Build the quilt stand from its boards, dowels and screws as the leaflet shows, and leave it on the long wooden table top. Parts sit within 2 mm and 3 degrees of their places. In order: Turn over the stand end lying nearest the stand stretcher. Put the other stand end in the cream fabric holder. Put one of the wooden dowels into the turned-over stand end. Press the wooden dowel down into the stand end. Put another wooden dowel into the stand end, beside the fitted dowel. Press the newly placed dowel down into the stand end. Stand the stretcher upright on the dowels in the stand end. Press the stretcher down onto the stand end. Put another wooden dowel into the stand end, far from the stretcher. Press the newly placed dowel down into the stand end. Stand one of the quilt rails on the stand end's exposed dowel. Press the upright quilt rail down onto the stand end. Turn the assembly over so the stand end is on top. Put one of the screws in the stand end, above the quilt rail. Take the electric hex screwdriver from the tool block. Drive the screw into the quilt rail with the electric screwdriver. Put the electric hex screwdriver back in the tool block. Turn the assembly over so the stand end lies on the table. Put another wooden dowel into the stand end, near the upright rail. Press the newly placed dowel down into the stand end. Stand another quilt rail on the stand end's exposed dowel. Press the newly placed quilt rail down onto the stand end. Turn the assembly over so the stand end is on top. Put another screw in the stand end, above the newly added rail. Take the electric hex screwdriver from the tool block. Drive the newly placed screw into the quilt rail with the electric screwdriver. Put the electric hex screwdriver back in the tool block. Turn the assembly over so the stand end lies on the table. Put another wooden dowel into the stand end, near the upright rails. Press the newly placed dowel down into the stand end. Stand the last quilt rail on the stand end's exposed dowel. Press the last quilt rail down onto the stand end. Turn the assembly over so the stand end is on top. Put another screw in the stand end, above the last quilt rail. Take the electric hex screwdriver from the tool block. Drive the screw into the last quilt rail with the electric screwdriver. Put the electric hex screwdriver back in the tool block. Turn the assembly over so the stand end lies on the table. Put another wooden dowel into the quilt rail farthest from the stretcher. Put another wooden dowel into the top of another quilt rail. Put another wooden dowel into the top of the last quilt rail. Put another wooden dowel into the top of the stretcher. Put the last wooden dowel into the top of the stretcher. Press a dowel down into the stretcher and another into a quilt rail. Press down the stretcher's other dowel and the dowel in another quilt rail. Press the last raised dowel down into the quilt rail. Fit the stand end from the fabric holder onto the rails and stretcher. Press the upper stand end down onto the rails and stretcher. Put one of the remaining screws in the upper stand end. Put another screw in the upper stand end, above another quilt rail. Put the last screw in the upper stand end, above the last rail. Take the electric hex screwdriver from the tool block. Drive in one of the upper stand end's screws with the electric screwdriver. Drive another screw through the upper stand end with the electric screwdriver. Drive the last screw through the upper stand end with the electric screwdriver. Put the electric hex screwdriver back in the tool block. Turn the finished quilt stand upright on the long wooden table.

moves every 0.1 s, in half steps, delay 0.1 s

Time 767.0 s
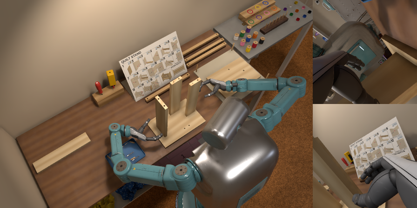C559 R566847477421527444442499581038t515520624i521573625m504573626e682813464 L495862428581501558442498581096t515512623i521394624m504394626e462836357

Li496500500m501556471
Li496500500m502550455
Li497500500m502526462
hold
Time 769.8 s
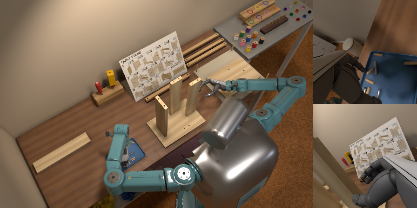C559 R565846477421526444442499581038t515520624i521573625m504573626e682813464 L454880391501598521495479598049t515497625i515410626m506456574e455813337

hold
hold
L500502500
L500510500
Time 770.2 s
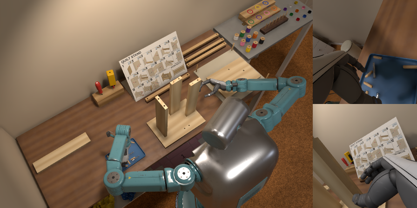C559 R566846477421527444442499581038t515520624i521573625m504573626e682813464 L454880390499598521496479598049t515497625i515410626m506456574e455813337

L498518502500502498500
L498520502
L500516502
L500512500
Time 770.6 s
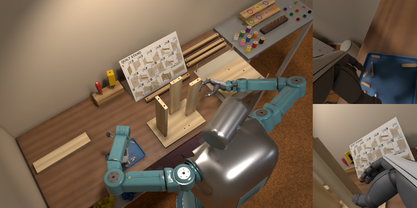C559 R565846477421527444442499581038t515520624i521573625m504573626e682813464 L454884391500598521497479598049t515497625i515410626m506456574e455814338

L500510502
L499506506
L499502510
L500500518
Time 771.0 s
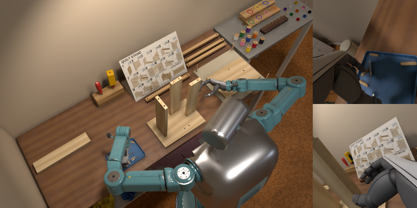C559 R565846477421527444442499581038t515520624i521573625m504573626e682813464 L453885391500598521497479598049t515497625i515410626m506456574e455815339

L500500524
L500500526
L500500528
L500500528
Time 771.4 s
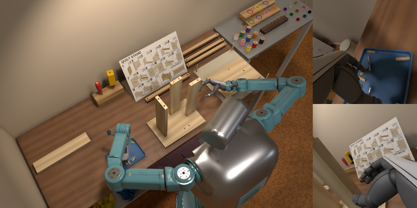C559 R565846477421527444442499581038t515520624i521573625m504573626e682813464 L453885396500598521497479598049t515497625i515410626m506456574e455815344

L500500528
L498500526
L498500524i500500499
L499498516
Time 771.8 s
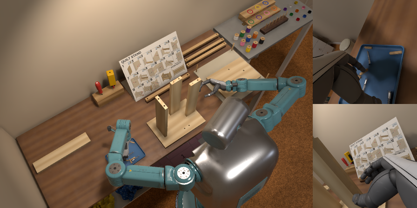C559 R565846477421527444442499581038t515520624i521573625m504573626e682813464 L453885402500598521497479598049t515497625i515410626m506456574e455816350

L499492506
L500482500
L500472496i500500501
L500464496
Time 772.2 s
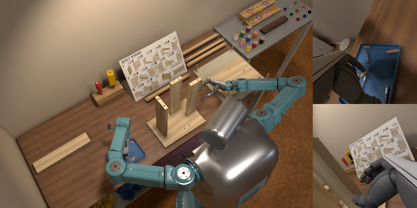C559 R565846477421527444442499581038t515520624i521573625m504573626e682813464 L453883403500598521497479598049t515497625i515410625m506456574e455815350

L500464496
L500476498
hold
hold
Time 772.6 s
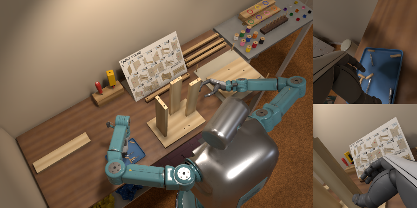C559 R566846477421527444442499581038t515520624i521573625m504573626e682813464 L453877403500598521497479598049t515497625i515410626m506456574e455813349

L500500500
hold
L500500500500494500500t500497497i500504493e500494502
L500502498498484498500t500492490i500510484e500494502
L500502498496472496500t501488483i501511483
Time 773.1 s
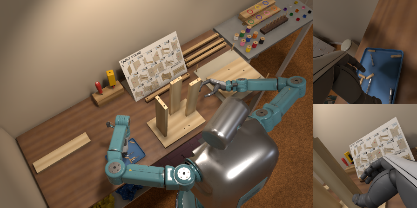C559 R565846477421527444442499581038t515520624i521573625m504573626e682813464 L453877402499598521494479598045t516495623i515414622m506456574e455812349

L500504498496460496500t500490485i501509489
L500506496496450496500t500490491i501510496
L501506494496444496500t501490497i501510499
L499506494495442494500t501489499i501512500
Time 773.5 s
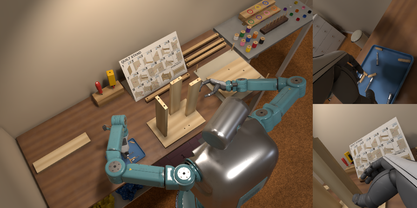C559 R566846477421527444442499581038t515520624i521573625m504573626e682813464 L453878401496599517459483590021t516479607i517430608m506456574e455814349

L498506496495442494500t501491500i500505500
L500506496495442494500i501505500
L501506494495442494500t501496500
L498506496497442494500t500504499i501504499
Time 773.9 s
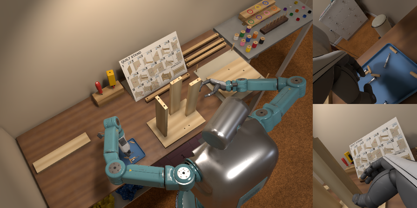C559 R566846477421527444442499581038t515520624i521573625m504573626e682813464 L453879400495599511428489569009t517470607i518436608m506456574e455816348

L498506496497442494500t501495496i502511495m500500498
L498508496495442494500t500499500i499500500m500501500
L500506496495442494500t500495499i500503499m500500499
L501506494495440494500t500500501i499494502m500500501
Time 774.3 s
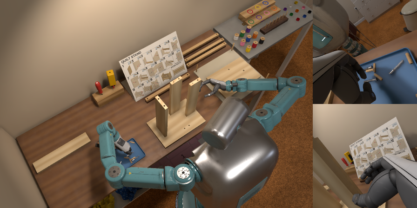C559 R566846477421527444442499581038t515520624i521573625m504573626e682813464 L453880399497600505404495528004t518468606i518441606m507457573e455817344

L499506494497442494500t500500501
L498506496496442496500t500501501
L498506496494442496500i500499501e501492464
L499506494495442494500
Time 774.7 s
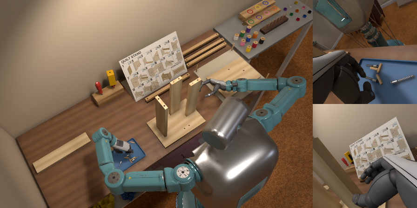C559 R565846477421527444442499581038t515520624i521573625m504573626e682813464 L453881398499600501400499491006t518468606i518438607m507456574e455817336

L499506494497442494500
L499508494497442494500
L498506496497442494500
L499506494495440494500
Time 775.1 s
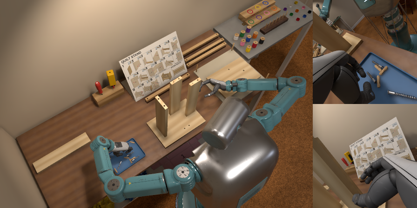C559 R565846477421527444442499581038t515520624i521573625m504573626e682813464 L453883397504600497413502451006t518468606i518438608m507456574e456816327

L499506494495440494500
L499506494495442494500
L499506494497442494500
L499506494497442494500
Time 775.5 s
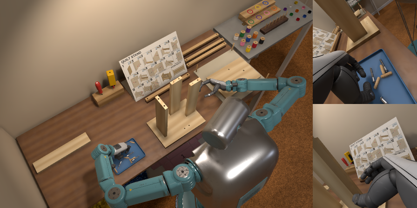C559 R565846477421526444442499581038t515520624i521573625m504573626e682813464 L452884396510599496442503419006t518468606i518438608m507456574e459815317

L499506494495442494500
L499506494494446496500
L498504496496454496500
L500504496498464496500
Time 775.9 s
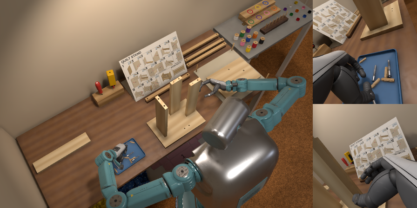C559 R565846477421527444442499581038t515520624i521573625m504573626e682813464 L452885395515599497478501402006t518468606i518438608m507456574e461813310

L500502498498476498500
L500502498500486498500
L500500500
hold
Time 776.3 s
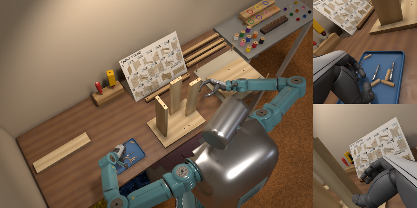C559 R566846477421527444442499581038t515520624i521573625m504573626e682813464 L452886394517598500494501400006t518468606i518438608m507456574e462812308

hold
L500516500498502502500
L502530502498504502500
L504534502498506500500
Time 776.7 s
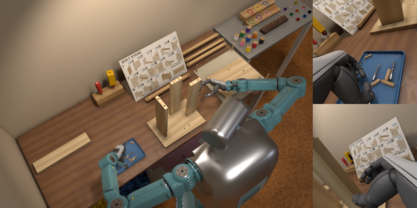C559 R566846477421527444442499581038t515520624i521573625m504573626e682813464 L452888394517599499493500400006t518468606i518438608m507456574e462813309

L502530502
L502522500
L500514500
L500506500
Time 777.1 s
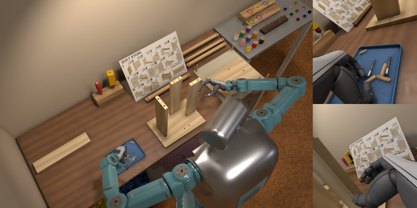C559 R565846477421527444442499581038t515520624i521573625m504573626e682813464 L453893395517598498491499400006t518468606i518438608m507456574e461815311

hold
L500502500
Li499500500
hold
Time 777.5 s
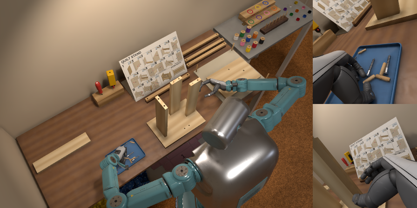C559 R566846477421527444442499581038t515520624i521573625m504573626e682813464 L453894395517598498491500400006t518468606i518438608m507456574e461815311

Lt500498500i500502500
Lt500495500i501505500
hold
Li501504500
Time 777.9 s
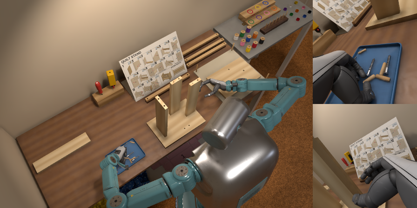C559 R566846477421527444442499581038t515520624i521573625m504573626e682813464 L453894395517599498491500400001t518465606i519441607m507456574e461815311

Li500504500
Lt500504500i499500500
L500502500t500502499i500501499
Lt500499499i500502499m500500497
